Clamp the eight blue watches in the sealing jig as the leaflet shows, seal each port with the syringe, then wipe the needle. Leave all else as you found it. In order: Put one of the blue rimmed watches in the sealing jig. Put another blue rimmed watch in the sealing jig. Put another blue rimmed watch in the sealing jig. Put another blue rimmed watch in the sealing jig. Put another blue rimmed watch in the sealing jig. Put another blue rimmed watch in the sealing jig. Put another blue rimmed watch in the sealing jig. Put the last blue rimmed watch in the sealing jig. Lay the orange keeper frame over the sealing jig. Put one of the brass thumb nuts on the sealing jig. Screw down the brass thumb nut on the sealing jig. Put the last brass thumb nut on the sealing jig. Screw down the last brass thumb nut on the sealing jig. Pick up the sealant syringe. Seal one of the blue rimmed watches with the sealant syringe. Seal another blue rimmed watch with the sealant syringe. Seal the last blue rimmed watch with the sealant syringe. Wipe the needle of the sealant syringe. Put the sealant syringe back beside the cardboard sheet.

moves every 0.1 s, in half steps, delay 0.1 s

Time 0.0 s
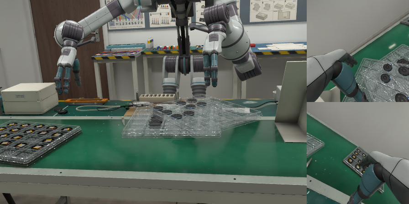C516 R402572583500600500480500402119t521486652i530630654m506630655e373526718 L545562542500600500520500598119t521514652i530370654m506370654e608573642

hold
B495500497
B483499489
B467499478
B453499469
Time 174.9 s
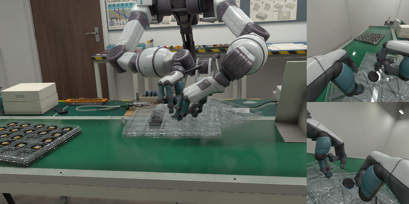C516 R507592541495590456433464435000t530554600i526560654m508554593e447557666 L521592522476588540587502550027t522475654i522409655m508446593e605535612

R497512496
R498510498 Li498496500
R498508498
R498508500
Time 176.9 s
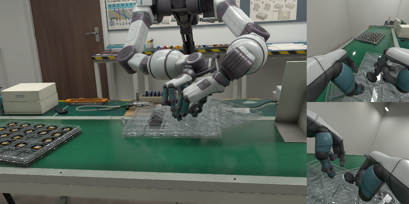C516 R511595541485590458420464452000t530555600i526560653m508554593e462558661 L521592523476589540587501550027t522475654i522409655m508446593e605535612

R511506483i500498499e520478479
R509506484i500497499e512478481
R507506486e509478484
R506504489e505480487
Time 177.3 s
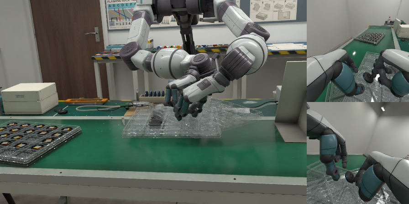C516 R513595538483589459418464456000t530555600i526558653m508554593e466552657 L521592522476589540587501550027t522475654i522409655m508446593e605535612

R504504491i500499500e504486491
Ri500501500e503494495
Ri500501500 Li498498500
hold
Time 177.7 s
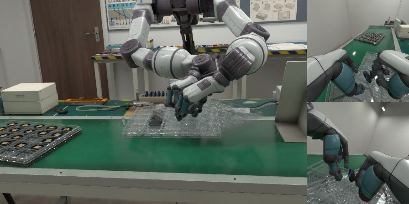C516 R514595536483589459418464456000t530554600i526559653m508554593e467550655 L521592522476588540587501550027t522475654i522409655m508446593e605535612

R500502498i500501500
Ri499502501
hold
R500502500e496490493
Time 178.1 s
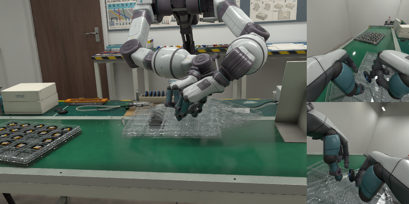C516 R514595536483589459418464456000t530554600i526559653m508554593e467550655 L521592522476588540587501550027t522475654i522409655m508446593e605535612

Ri500501500e494488493 L500508500
Ri500499500 L500502500
L498496502
L499490504500498498500
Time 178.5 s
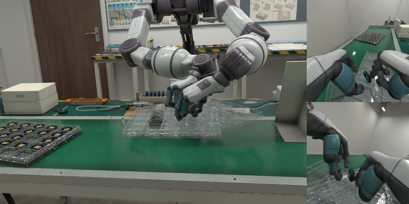C516 R514595537483589459418464456000t530554600i526560654m508554593e466548654 L521591522476588540587501550027t522475654i522409655m508446593e605535612

L498484511493498497500t500502500i499498500
L498480519487498497500i500499500e556500513
L495484526487496499500t500503500
L493494526492496500500
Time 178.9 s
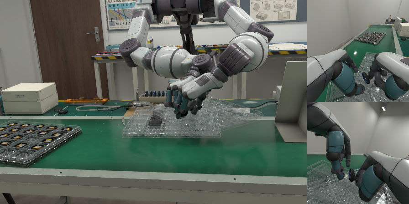C516 R513596536483589459418464456000t530555600i526560654m508554593e466548654 L521589524477591536586501551030t521476654i521406655m508446593e611535613

L492506522494498499500t500501500i500501500
L491512516
L492516510t500499500
Ri500499500 L495516507
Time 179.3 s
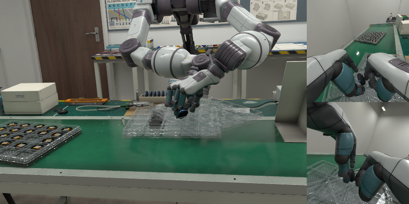C516 R514595537483589459418464456000t530555600i526560654m508554593e466548654 L519589529478593530585504552031t521478654i522407655m508446593e618537616

hold
Ri500499500 L500504502
Ri500499500 L500502500
Ri501500500
Ri500499500
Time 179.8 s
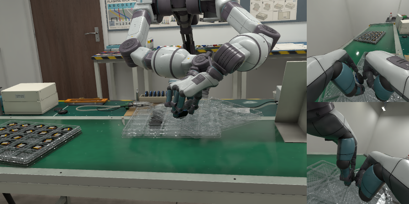C516 R513595537483589459418464456000t530554600i526560654m508554593e466548654 L519591530477593531585503552030t521477654i522407655m508446593e618538617

Ri499500500
Ri499500500
R500500502
Ri500499500 Lt500500499
hold
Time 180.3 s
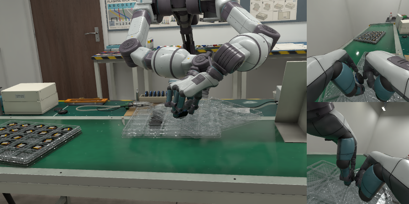C516 R514595537483589459418464456000t530554600i526561654m508554593e466548654 L519591530478593531585503552030t522477654i522407655m508446593e618538617

hold
hold
Ri500499500 L500498500
L502498498i500503500
L502498498t500496501i501506500
